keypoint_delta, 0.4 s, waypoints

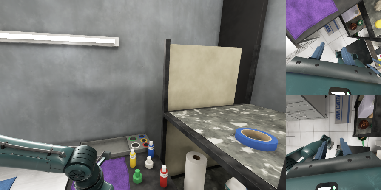R 92 559 110, -30 90 31, 87 13 47, 42. L -123 430 319, 12 97 22, 88 0 -48, 56. Base. Head 16 12. Camera 1478, 0 21 98, 100 0 0

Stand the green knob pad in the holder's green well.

R500500500 L500500499500499501500499501 B543544478
